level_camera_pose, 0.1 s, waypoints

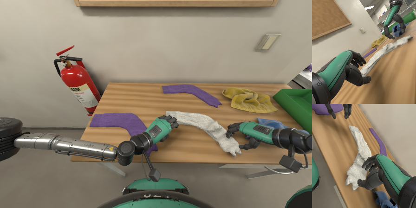R 343 441 175, 0 100 2, -51 -1 86, 40, tips 15 20 124, 21 75 125, 4 74 125, -13 75 122, -28 77 109. L 69 432 217, 46 79 39, -59 61 -53, 44, tips 15 -17 125, 21 -76 125, 4 -76 125, -13 -76 121, -28 -79 109. Base. Head 0 43. Camera 1316, 0 75 66, 100 0 0
R586610294500600502449499586040t500500500i500500500m500500500r500500500l500500500 L517608304546579539441561447044t500500500i500500500m500500500r500500500l500500500 B500500500 E500500

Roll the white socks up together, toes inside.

R587612292500600503449497586040t500501500 L517608304546580539441560447045i501500500m501500501 E502500
